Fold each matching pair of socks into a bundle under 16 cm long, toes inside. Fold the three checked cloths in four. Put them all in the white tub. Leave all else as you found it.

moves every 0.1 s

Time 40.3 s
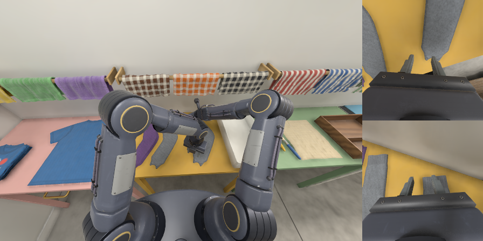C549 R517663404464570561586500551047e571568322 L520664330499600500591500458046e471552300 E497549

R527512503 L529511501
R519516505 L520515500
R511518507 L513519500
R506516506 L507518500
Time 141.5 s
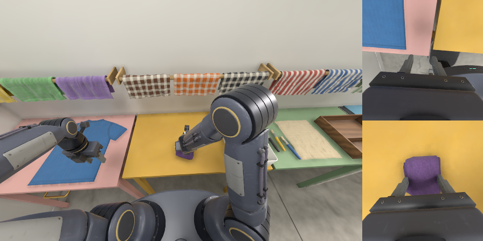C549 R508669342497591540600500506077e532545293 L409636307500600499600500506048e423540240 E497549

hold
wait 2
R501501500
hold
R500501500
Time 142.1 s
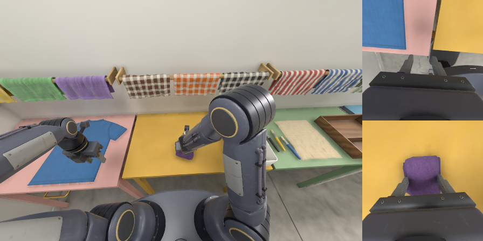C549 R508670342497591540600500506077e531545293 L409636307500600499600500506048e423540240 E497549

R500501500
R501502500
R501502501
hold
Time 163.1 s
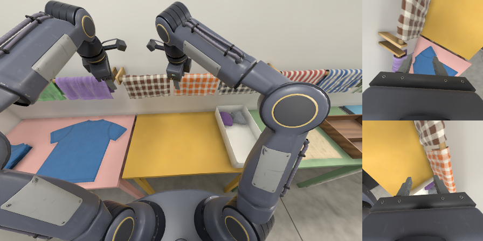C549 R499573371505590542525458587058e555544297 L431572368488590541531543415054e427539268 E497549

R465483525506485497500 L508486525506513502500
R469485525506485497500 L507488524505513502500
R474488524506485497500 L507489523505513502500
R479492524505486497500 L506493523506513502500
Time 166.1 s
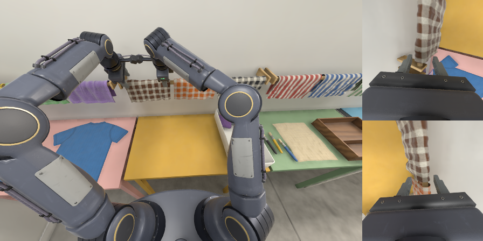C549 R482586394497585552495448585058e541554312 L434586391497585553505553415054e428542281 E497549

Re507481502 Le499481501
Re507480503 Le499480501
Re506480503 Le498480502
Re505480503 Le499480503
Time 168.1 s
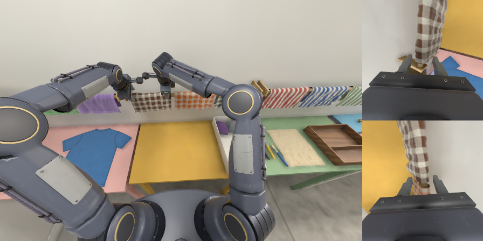C549 R482607395493589546495454589055e545559317 L434607391497583556505556417054e427543281 E497549

R501501503495500503496 L501501501503500501497
R500501504494500502500 L502501501503500500500
R500501503494500502500 L501501501503500500500
R501501503494499503500 L500502502503500500500
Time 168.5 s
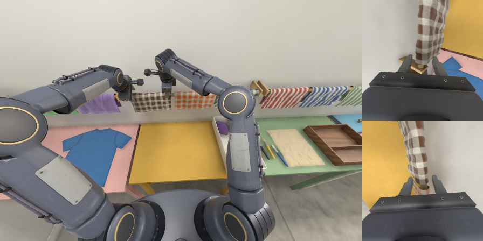C549 R482608397490592538497462592051e543563320 L435608392496581559505559419051e427543281 E497549

R501502502493499503500 L501502502503500500500
R501502503493499503497 L501503502503500501497
R499502502493500503500 L501504503503500501500
R500502501494500503500 L501504503503500500500
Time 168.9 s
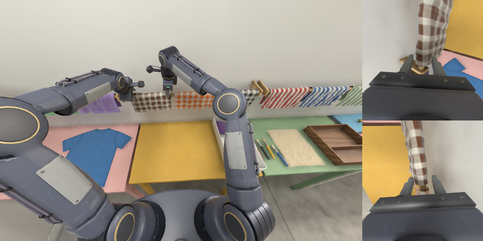C549 R482609399485595528497471596048e541568324 L435610393496578562504562422048e427543281 E497549

R500503501495499503500 L501503502
R500503501 L500503502501500500500
R500503501 L500504503
R500504501 L501504502
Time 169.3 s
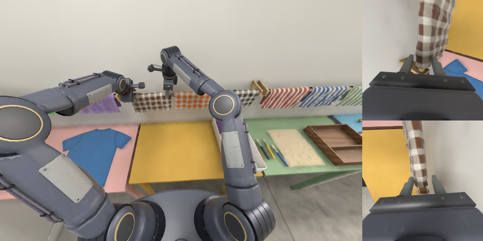C549 R481611400483596523497476597048e539570325 L434612395496577564505564423048e427544283 E497549

R501505501 L501503502
R500505500 L501503502
R500505500 L500503503
R500505500 L500503503
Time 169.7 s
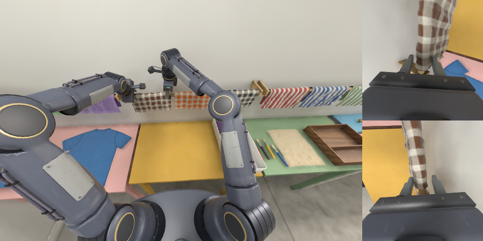C549 R481613401483596523497476597048e539571326 L434614396496577564505564423048e427544284 E497549

R500505500 L500503503
R500505499 L501504502
R500504499 L501503502
R500504499 L501503502
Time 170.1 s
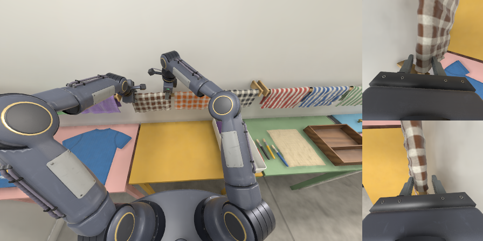C549 R481615401483596524497476597048e539572326 L434616398496577564505564423048e428545286 E497549

R500505499 L501503502501500500497
R500505499 L501503502
R500503499 L501502502
R500502499
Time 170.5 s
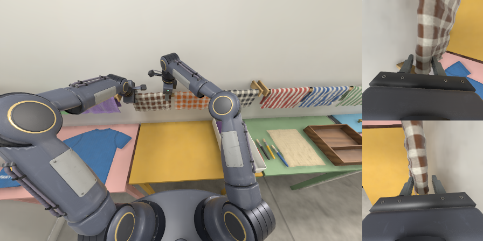C549 R480618401483596524497476597048e540572327 L434617399496577564505564424048e428546288 E497549

hold
R501499499
hold
hold
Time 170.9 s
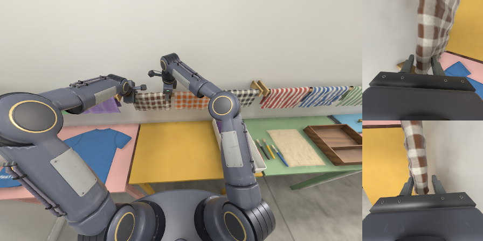C549 R480618401483596524497476597048e540572327 L434617399496577564505564424045e428546288 E497549

hold
R501499498500500500497 L500499499500500500497
hold
L501499499500500500497
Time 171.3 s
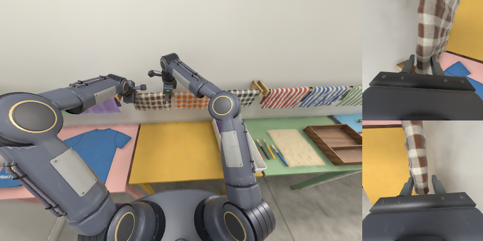C549 R480618401483596523497476597048e540572327 L434617399496577564505564423042e428546288 E497549

hold
R501500499500500500497 L501499499500500500497
hold
R501499499500500500497 L501499498500500500497
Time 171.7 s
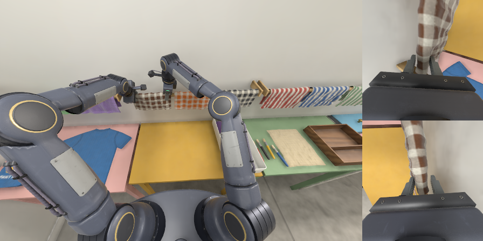C549 R480618401483596523497476597042e539573327 L434617399496577564505564423036e428546288 E497549

L501499498
R501499498500500500497 L501499499500500500497
hold
R501499499500500500497 L501499499500500501497
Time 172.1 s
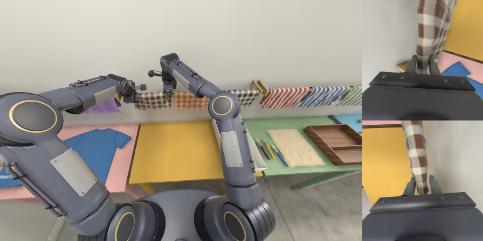C549 R480618401483596523497476597036e539573327 L434617399496577564505564423030e428546288 E497549

hold
R500500499500500500497 L501499498500500500497
hold
R501499500501501500497 L500499499500500500497
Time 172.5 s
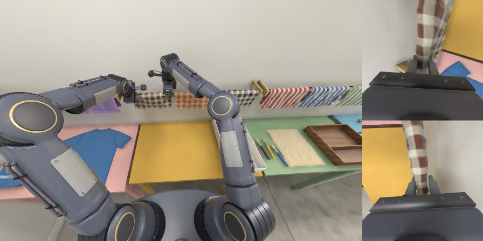C549 R480618401483596523497476597030e539573327 L434617399496577564505564423025e428546288 E497549

hold
R501499501501500500497
hold
R501498501500500501497
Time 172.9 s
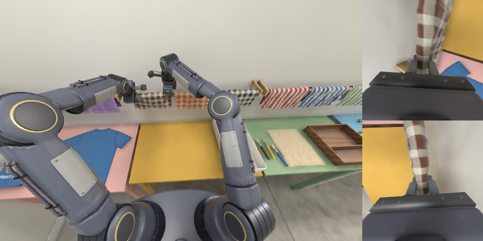C549 R480618401483596523497476597026e539573327 L434617400496577564504564423024e428546288 E497549

hold
R501498502501501500500
hold
hold
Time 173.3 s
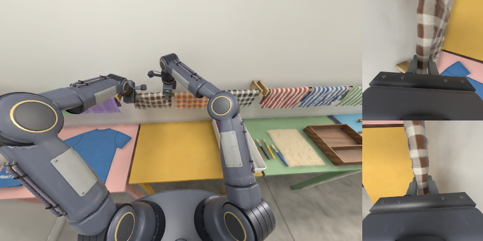C549 R480618401483596523497477597025e539573327 L434617400496577564505564423024e428546288 E497549

R501498501
R502498500 L500498499
R502497499
R502496498 L501497498
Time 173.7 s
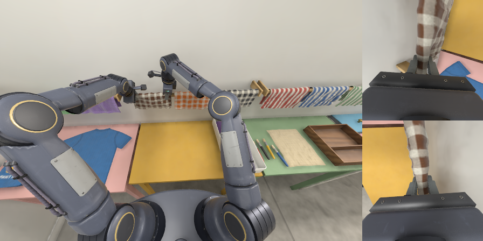C549 R480618400483596523497476597025e539572327 L434617399496577564505564423024e428546288 E497549

R502495498 L500496497
R502494497 L500494496
R502493497 L501494495
R502494497 L502494496
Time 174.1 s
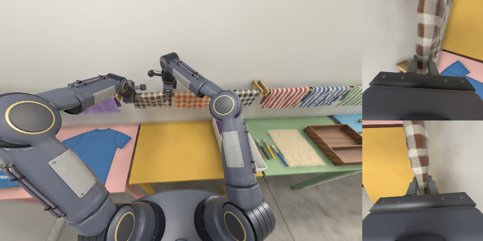C549 R480617400483596523497476597025e540571326 L434616398496577564505564423024e428545286 E497549

R501495497 L502494496
R501495498
R501495498 L501495497
R502496498 L501495497
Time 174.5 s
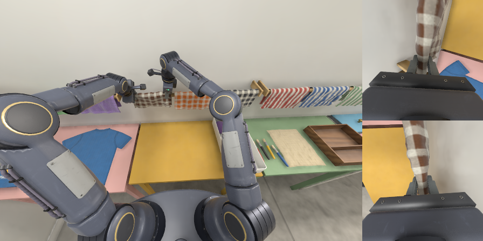C549 R481615399483596523497476597025e540571326 L434615397496577563505564423024e428545286 E497549

R502496498 L501495496
R502496498
R502496498 L502496497
R502496498 L502496497
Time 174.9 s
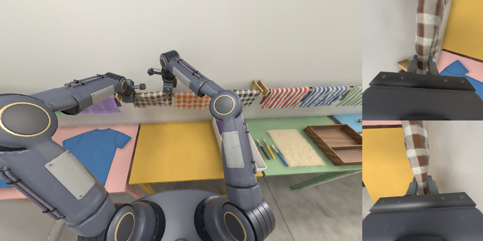C549 R481615399483596523497476597025e540570325 L434615397496577564505564423024e428545285 E497549

R502496498 L502496497
L501496497
R502497498 L501496497
R502497498 L501495497
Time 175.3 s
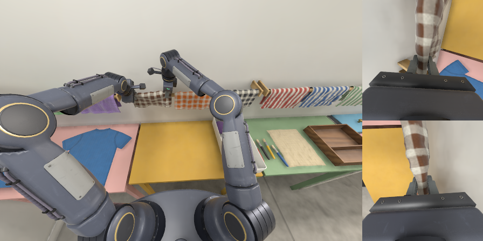C549 R481614399483596523497476597025e540570325 L434614396496577564505564423024e428544284 E497549

R502497498
R501497498 L501496497
R501497498500500500497 L501497498
L501498499501500500497
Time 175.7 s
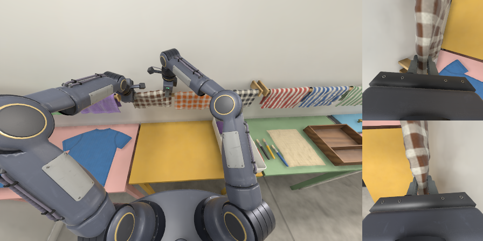C549 R481613399483596524497476597023e540570325 L434613396496577564505564423022e427544284 E497549

R501499498 L501499499
hold
R501499498500500500497 L501498498
R501499498 L501498499500500500497
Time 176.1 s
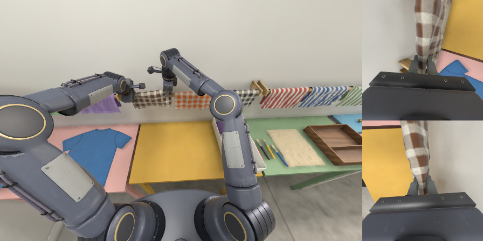C549 R481612399483596524497476597021e540570325 L434612396496577564505564423020e427544283 E497549

R501499498500500500497 L501499499
L501500499500500500497
R501500498500500500497
R501499498 L500500499500500500497
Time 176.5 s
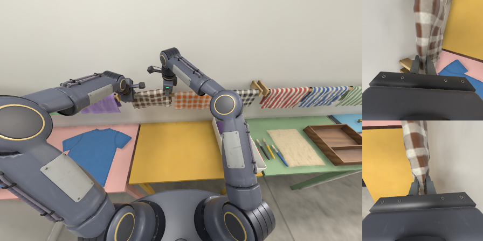C549 R481611399483596524497475597016e540569325 L435612395496577564505564423016e427544283 E497549

R501500499499500500497 L500500499
R501500499 L500500499500500500497
R501500498500500500497 L501499498
R502499498 L501499499500500501497
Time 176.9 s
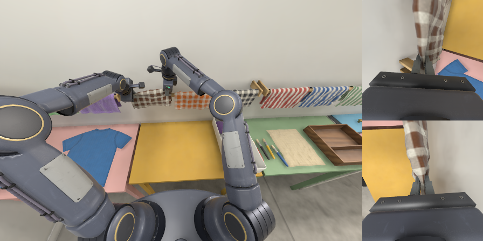C549 R481611399483596523497476597012e540569325 L434612395496577564505564423010e427544283 E497549

R502499498500500500497 L501499498
R502498498 L501499498500500500497
R501498498500500500497 L501498497
R501497498 L501498497
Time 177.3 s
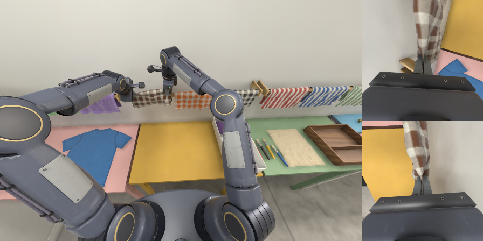C549 R481610398483596524497476597003e540569325 L434611395496577564505564423002e427544282 E497549

L501498498
hold
L501499499500500500508
R501500500500500501508
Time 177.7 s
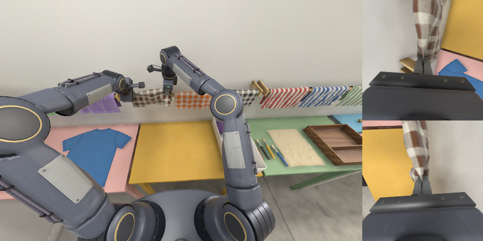C549 R481610398483596523497476597003e540569325 L435611394496577564505564423002e427543282 E497549

hold
R501500500500500500500
hold
hold
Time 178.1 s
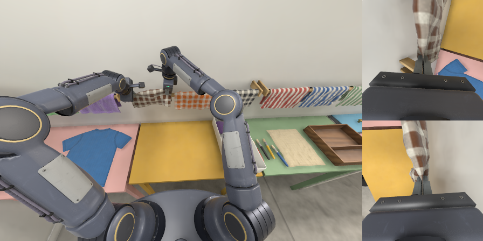C549 R481610398483596523497476597004e540569325 L435611394496577564505564423003e427543282 E497549

hold
hold
hold
hold
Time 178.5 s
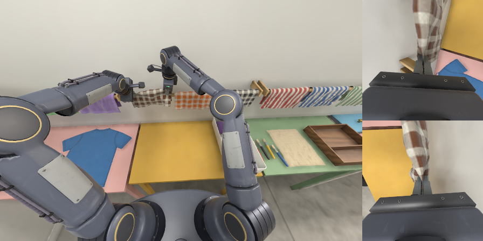C549 R481610398483596523497476597003e540569325 L435611394496577564505564423003e427543282 E497549

hold
R501496497501500500504 L500496497500500500504
R502493493502501499500 L501492494499500500500
R502488488504501498500 L501485490498500500500
R501484484506501498500 L502481486497500500500
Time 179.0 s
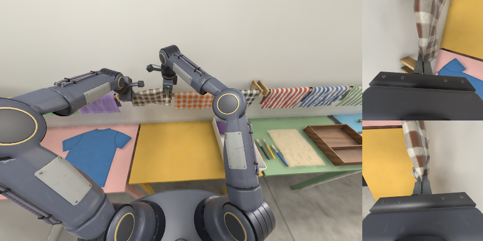C549 R482608396485595526498473596003e542566322 L435608392496578563505563422002e427543280 E497549

R502482480507501497500 L502481482496501500500
R503485477506501497500 L502483480496500500500
R503488473505501497500 L502487476495500500500
R503491469505500496500e514482482 L503490471495500500500
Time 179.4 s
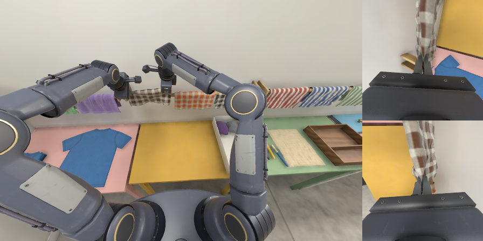C549 R482602387489593535498465594003e547557315 L435601384496582558505558419002e426541273 E497549

R503493466504500496500 L503493467495500500500
R504494465504500496500 L503494466494500499500
R504495467504500496500 L504495467494500499500
R504496473504501496500 L504497471495500500500
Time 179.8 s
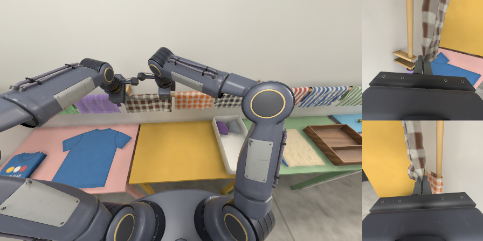C549 R484599374494591541496459591003e552549306 L436599371497586551505551414002e425539264 E497549

R503498480 L504500479495500500500
R503501486501500498500 L504502486496500500500
R504507490 L505507491497500500500
R506513492499500499500 L507512492497500500500
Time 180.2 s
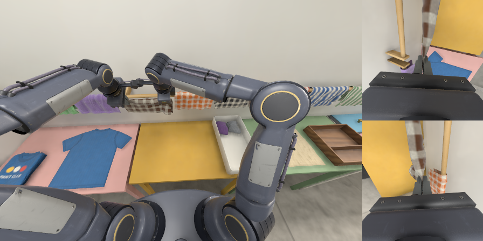C549 R484600368497590543495457590003e554547302 L438600365497588547505547412002e424539261 E497549

R509518493 L509518492
R511523493498500500500 L511523493498500500500
R513528494 L512528494498500500500
R514531495 L514531495497500500500
